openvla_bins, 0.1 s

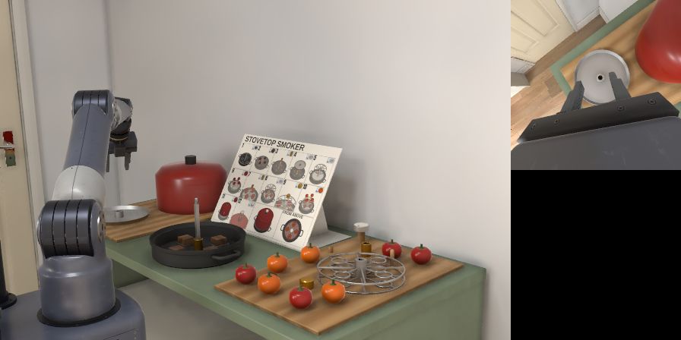R -437 -11 1967, -17 75 64, 93 -10 36, 50. Base. Camera 562, -3 -98 -20

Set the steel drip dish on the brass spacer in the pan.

126 143 135 128 128 128 115 128 128 128
